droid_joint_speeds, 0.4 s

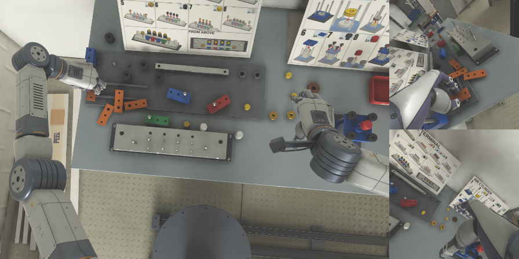R joints 93 52 -88 127 58 -83 77, 498 -162 264, 0 0 -100, 100 1 0, 96, tips 15 -12 123, 21 106 124, 4 106 125, -13 107 122, -28 104 102. L joints 55 40 -41 35 91 -92 -106, 588 419 45, 0 -1 -100, 0 100 -1, 11, tips 15 -33 124, 23 -57 125, 6 -61 125, -10 -42 57, -22 -41 52. Torso joints 734. Camera 325 86 1078, 16 0 -99, 9 -100 1

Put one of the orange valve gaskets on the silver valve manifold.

[0.00, 0.00, 0.00, 0.01, 0.00, 0.00, 0.00, 0.00, 0.000, 0.000, 0.000, 0.000, 0.000, 0.000, 0.000, 0.000, 0.000, 0.000, 0.000, 0.000, 0.000, 0.000, 0.000, -0.20, 0.20, 0.09, 0.66, 0.09, 0.00, 0.42, 1.00, 0.000, 0.000, 0.000, 0.000, 0.000, 0.000, 0.000, 0.000, 0.000, 0.000, 0.000, 0.000, 0.000, 0.000, 0.000, 0.000]
